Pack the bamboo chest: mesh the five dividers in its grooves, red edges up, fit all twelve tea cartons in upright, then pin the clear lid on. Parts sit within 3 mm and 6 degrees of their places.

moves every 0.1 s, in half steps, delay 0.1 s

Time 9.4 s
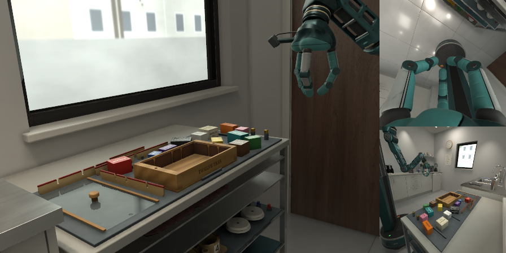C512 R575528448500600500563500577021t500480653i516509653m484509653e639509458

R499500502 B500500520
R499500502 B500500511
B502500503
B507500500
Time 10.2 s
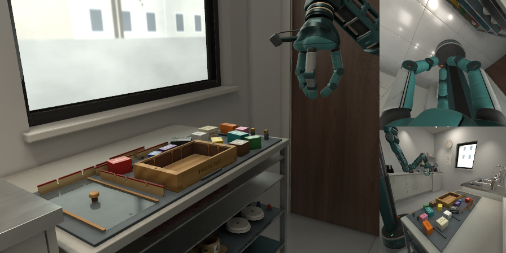C512 R572527440500600500558500581021t500480653i516509653m484509653e634509453

B546500500
B552500500
B557500500
B561500500
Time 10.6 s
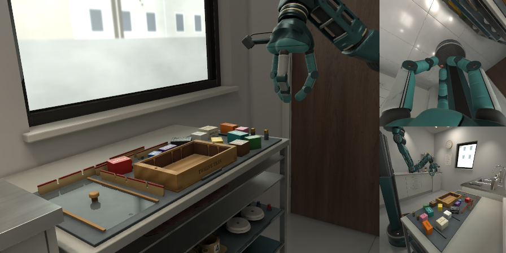C512 R554527433500600500558500581021t500480653i516509653m484509653e617509447

B565500500
B569500500
B571500500
B573500500
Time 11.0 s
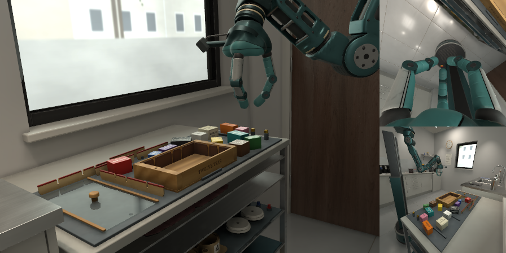C512 R528528424500600500558500581021t500480653i516509653m484509653e591509437

B574500500
B573500500
B571500500
B569500500
